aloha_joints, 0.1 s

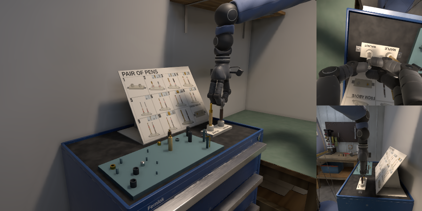R joints 119 61 -129 119 -73 6 59, 635 -423 108, 0 0 -100, 7 100 0, 0, tips 0 -12 159, 15 10 161, -15 3 157. Torso joints 819. Base. Camera 304 400 312, 62 -75 -23, -77 -63 -2
[2.085, 1.057, -2.244, 2.072, -1.270, 0.106, 1.021, 0.00, 0.000, -0.012, 0.159, 0.015, 0.010, 0.161, -0.015, 0.003, 0.157, 0.819, 0.000, 0.000, 0.000]

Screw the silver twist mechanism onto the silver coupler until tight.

[2.075, 1.069, -2.232, 2.071, -1.279, 0.103, 1.422, 0.00, 0.000, -0.005, 0.155, 0.015, -0.002, 0.153, -0.015, 0.001, 0.156, 0.820, 0.000, 0.000, 0.000]
